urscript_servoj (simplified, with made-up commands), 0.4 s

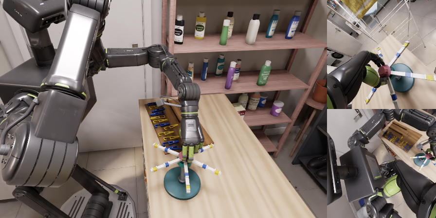R joints 114 38 -55 107 -25 99 -111, 172 -91 528, -82 1 -57, 42 68 -60, 49, tips 15 15 124, 21 79 125, 4 79 125, -12 80 122, -27 82 110. L joints 93 16 -96 80 104 -50 -19, 509 -69 184, 1 1 -100, -20 98 1, 40, tips 15 -19 124, 24 -74 125, 7 -76 125, -10 -42 64, -22 -40 57. Torso joints 463. Base. Camera 488 -596 759, -9 80 -59, 99 13 2
right: servoj([1.9935, 0.6636, -0.9680, 1.8709, -0.4359, 1.7277, -1.9358])
right: rq_move(124)
right: set_thumb([0.015, 0.015, 0.124])
right: set_index([0.021, 0.079, 0.125])
right: set_middle([0.004, 0.079, 0.125])
right: set_ring([-0.012, 0.080, 0.122])
right: set_little([-0.027, 0.082, 0.110])
left: servoj([1.6189, 0.2798, -1.6740, 1.3966, 1.8105, -0.8739, -0.3303])
left: rq_move(148)
left: set_thumb([0.015, -0.019, 0.124])
left: set_index([0.024, -0.074, 0.125])
left: set_middle([0.007, -0.076, 0.125])
left: set_ring([-0.010, -0.042, 0.064])
left: set_little([-0.022, -0.040, 0.057])
set_torso([0.463])
set_base([0.000, 0.000, 0.0000])

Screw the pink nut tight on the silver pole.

right: servoj([1.9947, 0.6617, -0.9680, 1.8676, -0.4356, 1.7295, -1.9358])
right: rq_move(123)
right: set_index([0.021, 0.080, 0.125])
right: set_ring([-0.012, 0.079, 0.122])
left: servoj([1.7355, 0.2761, -1.8137, 1.6101, 1.3083, -0.8296, 0.6918])
left: rq_move(149)
left: set_thumb([0.015, -0.020, 0.124])
left: set_middle([0.007, -0.073, 0.125])
left: set_ring([-0.010, -0.041, 0.066])
left: set_little([-0.021, -0.040, 0.060])
set_base([0.000, 0.000, 0.0004])
